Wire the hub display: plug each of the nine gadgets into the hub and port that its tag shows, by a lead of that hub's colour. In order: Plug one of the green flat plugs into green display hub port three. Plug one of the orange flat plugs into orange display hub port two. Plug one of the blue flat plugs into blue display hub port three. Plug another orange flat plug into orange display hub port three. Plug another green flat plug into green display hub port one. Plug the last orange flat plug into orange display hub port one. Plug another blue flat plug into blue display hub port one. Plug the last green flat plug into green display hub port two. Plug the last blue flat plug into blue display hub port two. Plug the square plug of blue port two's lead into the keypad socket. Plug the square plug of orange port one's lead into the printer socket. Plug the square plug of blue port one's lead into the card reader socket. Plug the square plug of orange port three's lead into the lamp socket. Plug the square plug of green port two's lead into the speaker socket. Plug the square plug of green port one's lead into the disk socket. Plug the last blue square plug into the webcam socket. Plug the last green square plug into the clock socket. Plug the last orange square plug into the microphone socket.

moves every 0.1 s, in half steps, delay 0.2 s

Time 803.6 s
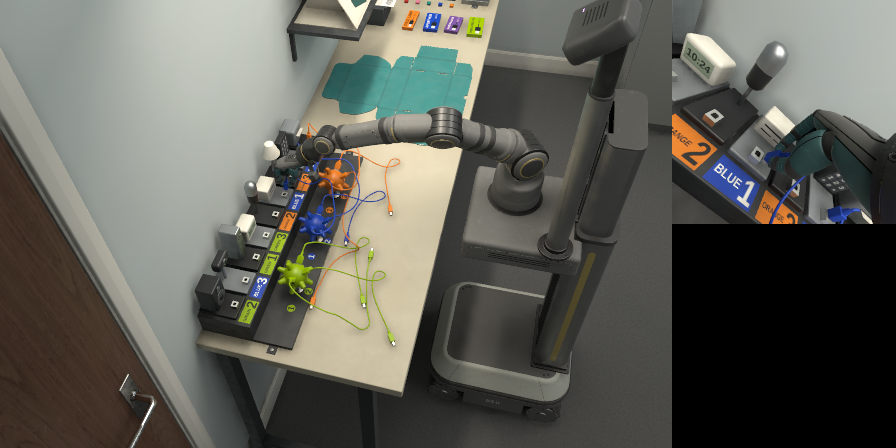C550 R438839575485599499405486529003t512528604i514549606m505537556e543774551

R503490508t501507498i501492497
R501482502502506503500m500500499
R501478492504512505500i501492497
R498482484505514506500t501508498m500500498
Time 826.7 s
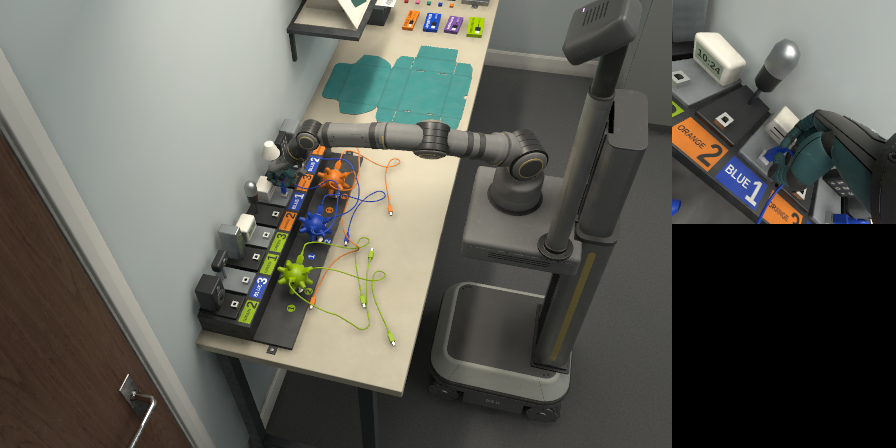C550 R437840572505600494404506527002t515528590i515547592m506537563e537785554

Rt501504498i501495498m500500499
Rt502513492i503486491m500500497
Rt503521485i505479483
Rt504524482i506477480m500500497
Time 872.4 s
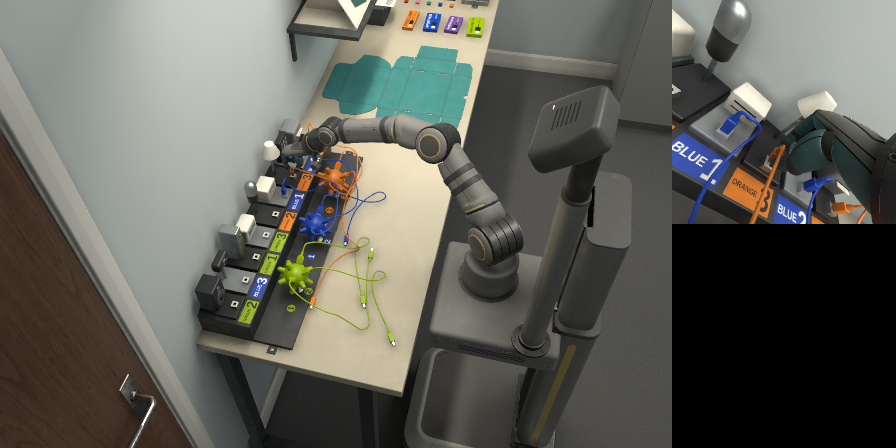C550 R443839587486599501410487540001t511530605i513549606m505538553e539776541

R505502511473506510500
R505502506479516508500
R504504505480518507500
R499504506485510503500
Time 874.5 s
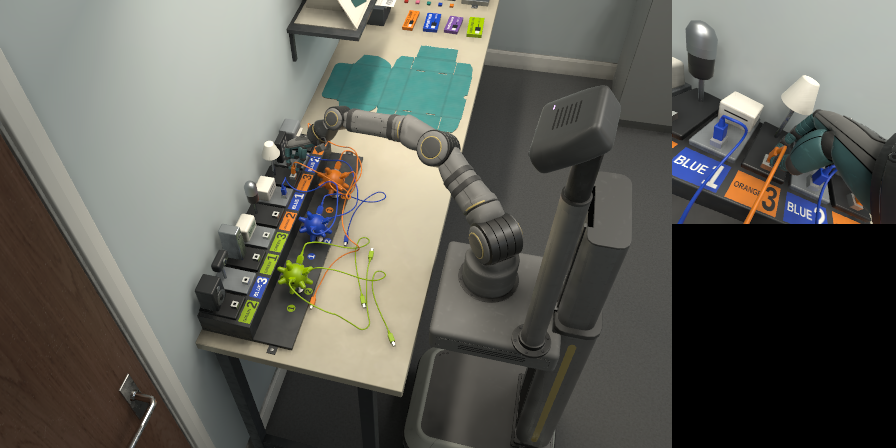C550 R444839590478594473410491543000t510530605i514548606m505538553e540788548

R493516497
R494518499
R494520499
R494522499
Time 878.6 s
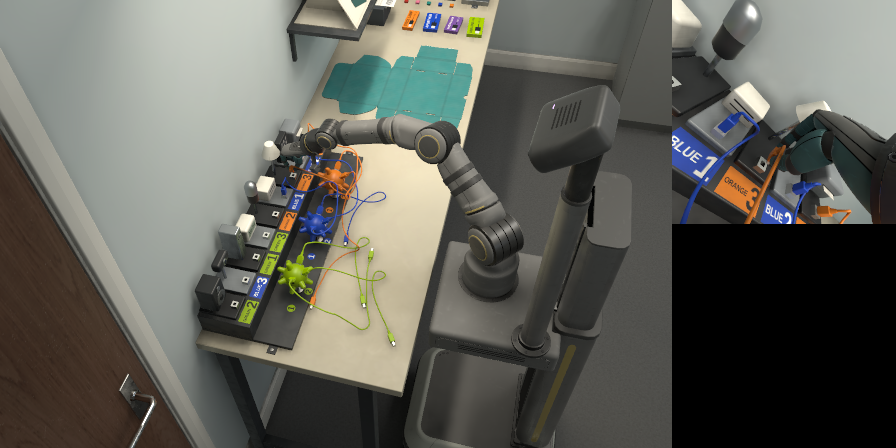C550 R443837587489598514408484536001t511530605i514549606m506538554e538772537

R500508500
R500506500497500500500
R500504500493502497500
R498500501481502494500
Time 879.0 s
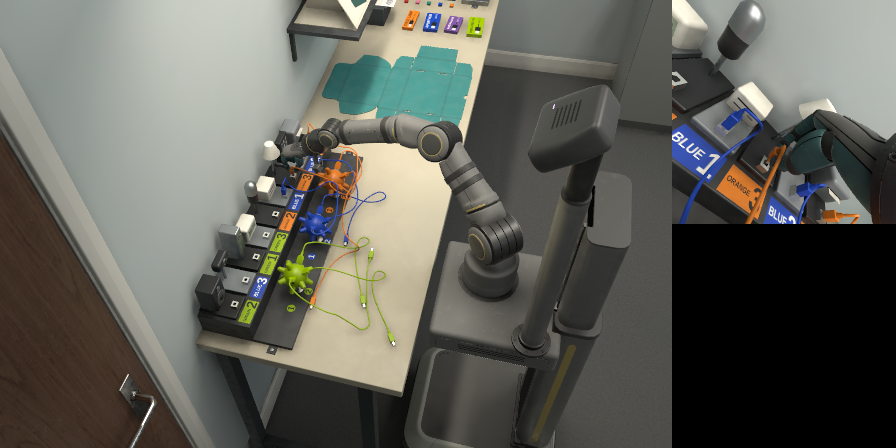C550 R443838587487598512407484533001t511530605i514549606m506538553e540774539

R498500504471502491500
R500500507462496495500
R504500509458492501500
R504500509465498506500
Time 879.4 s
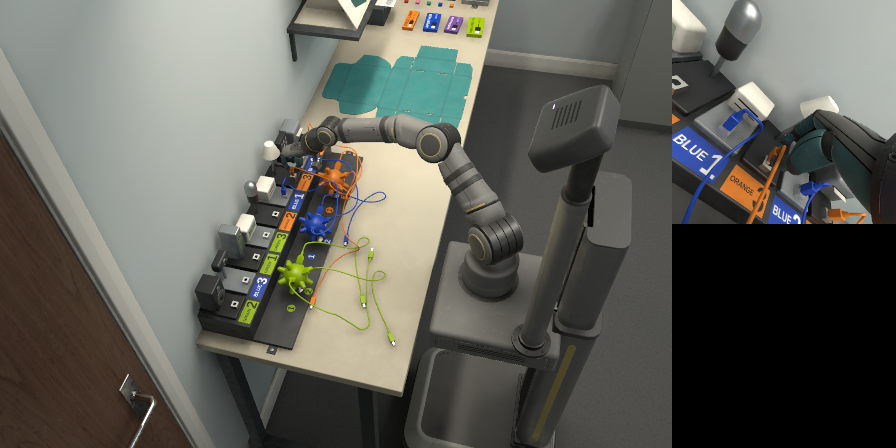C550 R443839587489599504407489535001t511530605i514549606m506538553e539776541

R506502508471508508500
R505502506479518508500
R504502505485520506500
R500502507490510503500
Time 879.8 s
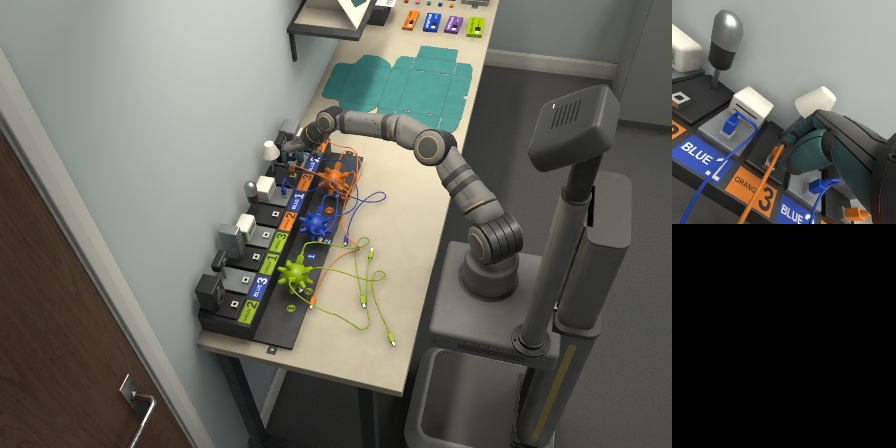C550 R443839588488598485407494535001t510530605i514549606m506538553e538784545

R499504508494498499500
R499506508497492500500t505515495
R500506510499492498500
hold
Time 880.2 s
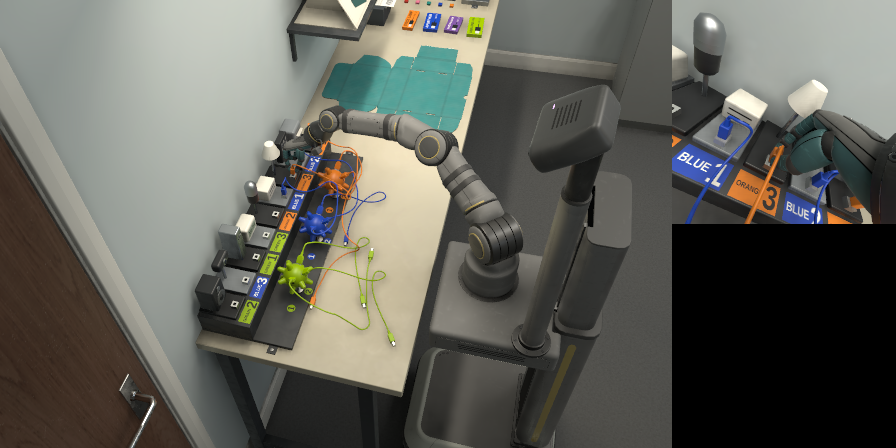C550 R443839589485597479409495542001t510530605i514549606m506538553e539785546

hold
R498504501500498500500t502515495
hold
hold
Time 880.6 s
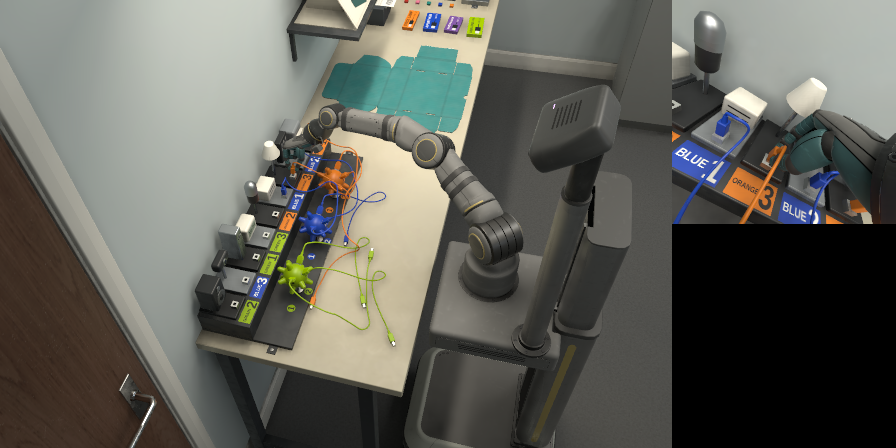C550 R443839590486596478408495539001t511530605i514549606m506538553e537788546

hold
R497504500505502496500t503517494i501484494
R494504499510504493500t504520493i502481493
R492504496514508492500
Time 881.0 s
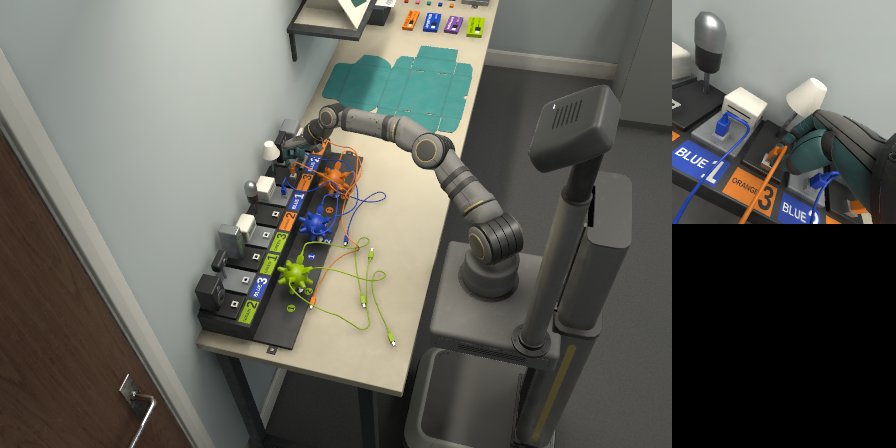C550 R443839590486596478408495539001t511530605i514549606m506538553e537788546

R492504496516508491500i503481492
R495506496515512489500
R498506497515512489500
R499506498516506491500
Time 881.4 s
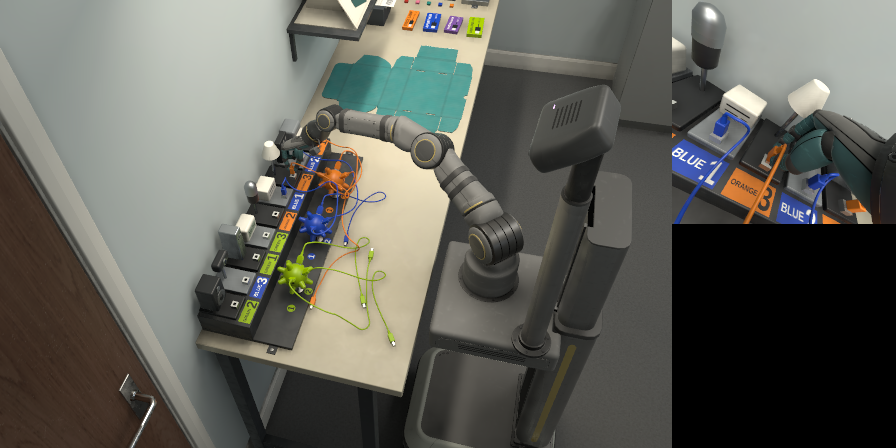C550 R443839590488598484409496541000t511530605i517548607m506538553e536786545

R497508500515496494500
R496508498516488495500
R495508496518486497500
R495508496512494496500
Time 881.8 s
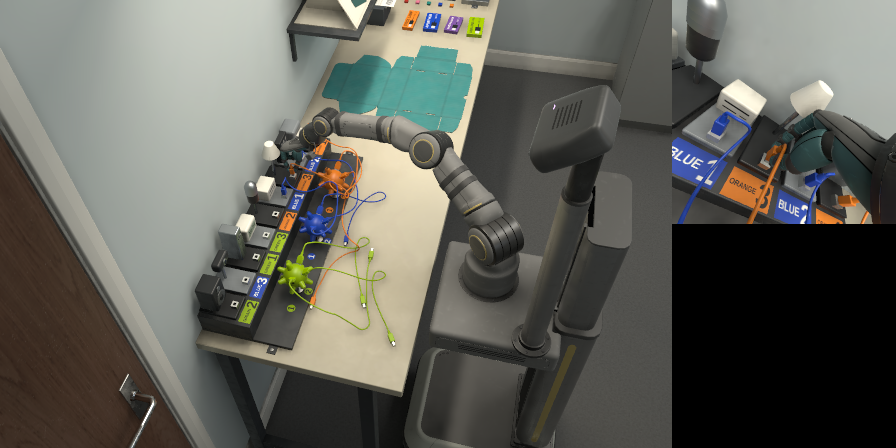C550 R443839590492599492411497545000t512530605i519548606m506538553e535782542

R498508497506502495500
R499508498502508496500
R500508500500508497500
hold
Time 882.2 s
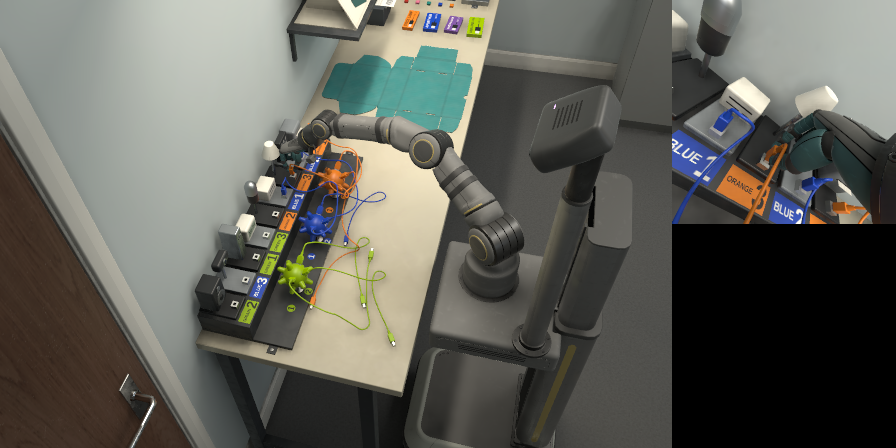C550 R442839590494600498409496541000t512530605i519548606m506538553e535781541

R500508503502498499500
hold
hold
hold
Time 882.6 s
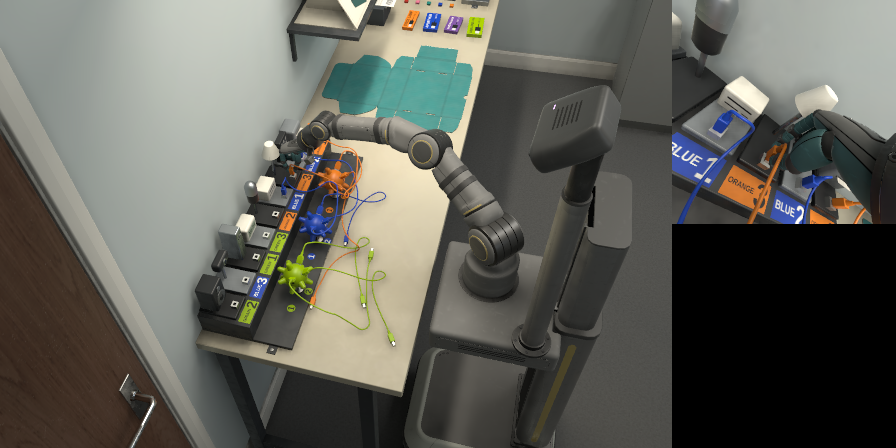C550 R442839589495600499410496544000t512530605i519548606m506538553e534780540

hold
hold
R501508504t502517494i497484494
Rt502516494i497486494
Rt502515495
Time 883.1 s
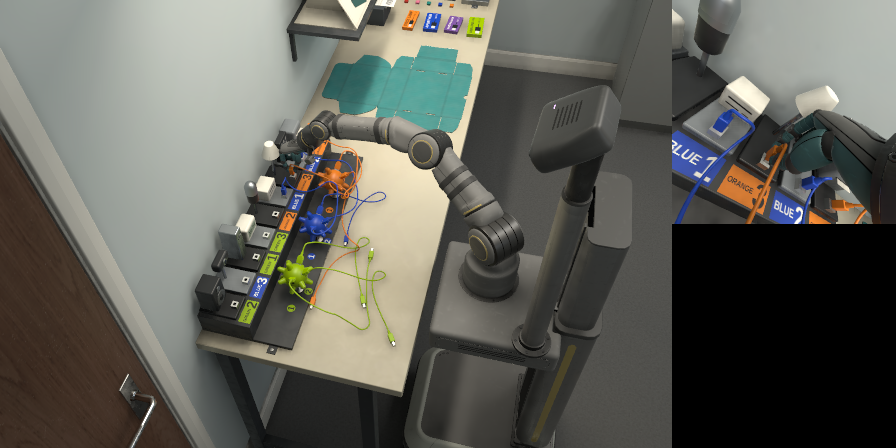C550 R442839590495600499409496542000t512530605i519548606m506538553e534780540

R504508505500506500500i502486495
R504506505500508500500t503515495i502487495
R504506505500504500500t503514496
R501506504500496500500i500487496
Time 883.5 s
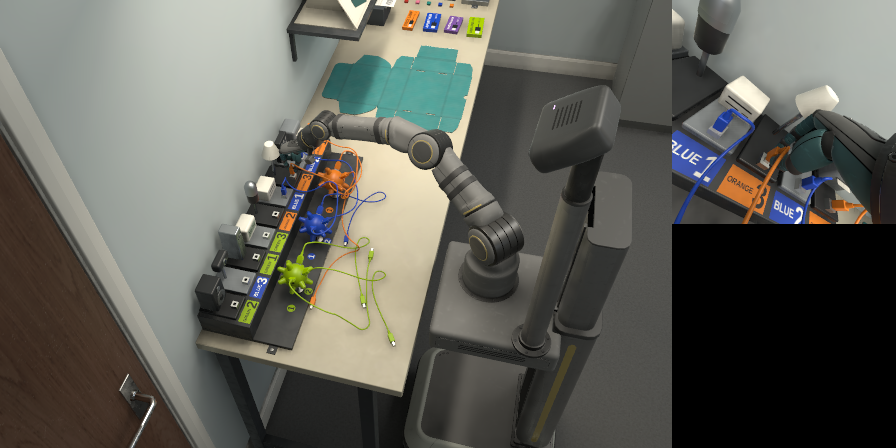C550 R442839590495600499410496543001t511530605i514549606m506538553e534780540

R500506503500490500500i500488496
R498506504502488499500
R498508501502494499500
R500506500500502500500
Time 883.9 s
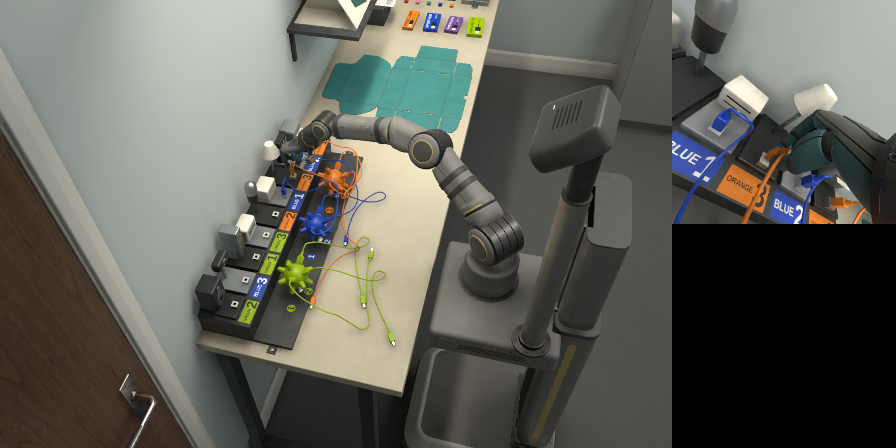C550 R443839590495600499410496543001t511529605i513549606m506538553e535780541

R500506500500508500500
hold
hold
R500508503500500497500
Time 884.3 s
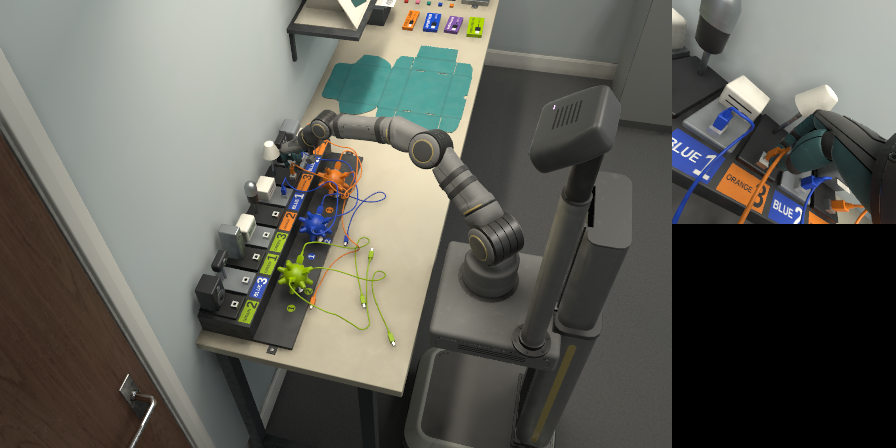C550 R443839590495600499409496542002t512529605i513549606m506538553e535780541

hold
hold
R500506503500498500500
hold
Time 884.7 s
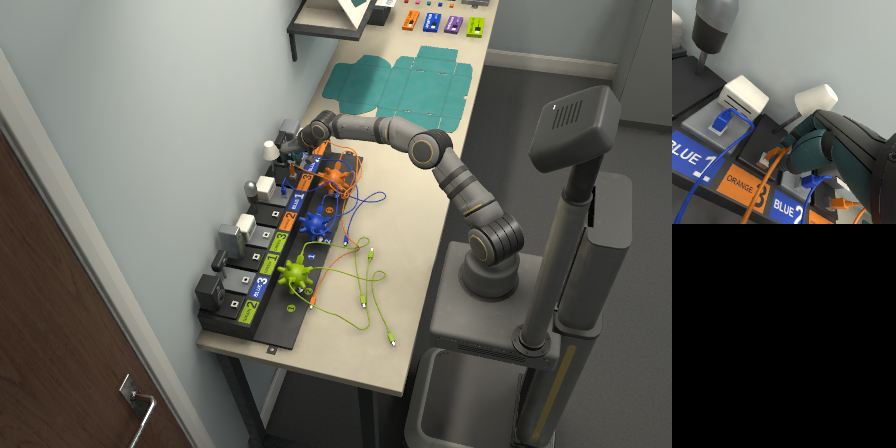C550 R442839590495600499410496543001t511529605i513548606m506538553e534780540

hold
hold
Rt502516495i502486495
R501508502t503522492i504481492
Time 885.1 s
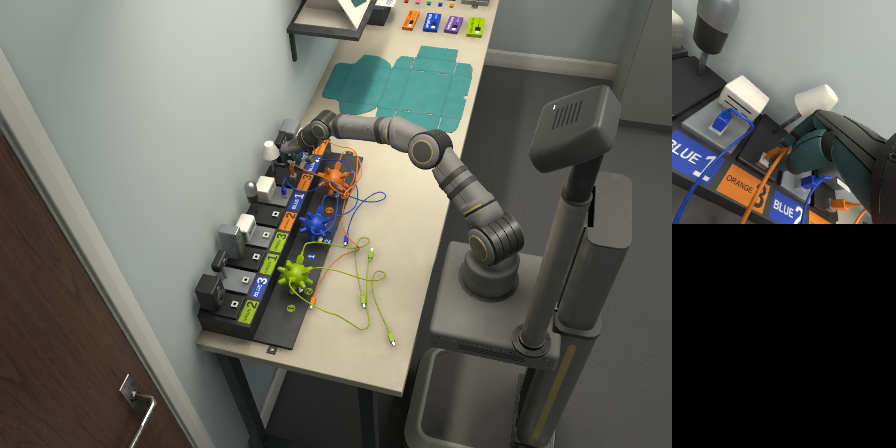C550 R442839590495600499409496542002t511529605i513548606m506538553e535780541

Ri504480491
R501510502t503523491
R501512502502504499500
R502512503502506499500
R501514504502504499500
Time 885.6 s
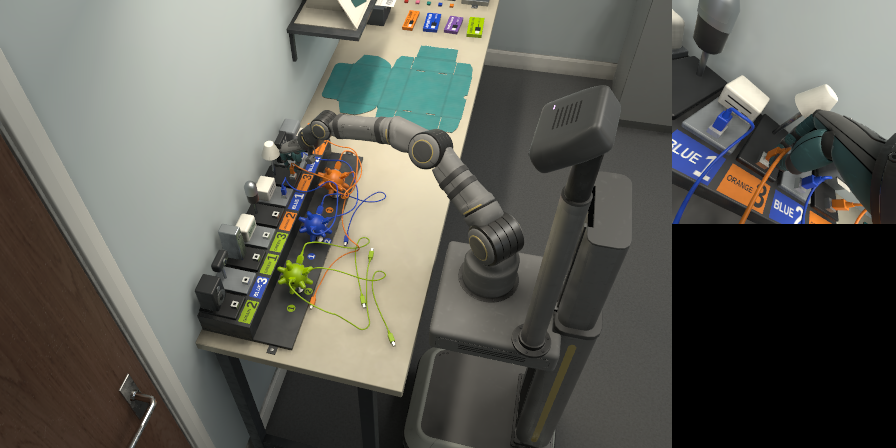C550 R442839590495600499409496542001t511530605i513548606m506538553e535780541

R501514504499498498500
R500514503499492498500
R498514501499490498500
R498514501502496499500
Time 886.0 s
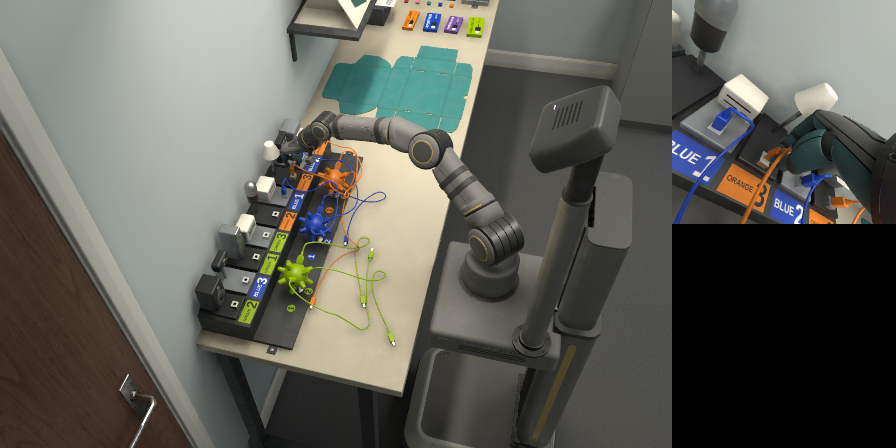C550 R443840590495600499410496543000t511530605i513548606m506538553e535780540

R498514501502502499500
hold
R501514502499506498500
R501514502499502498500
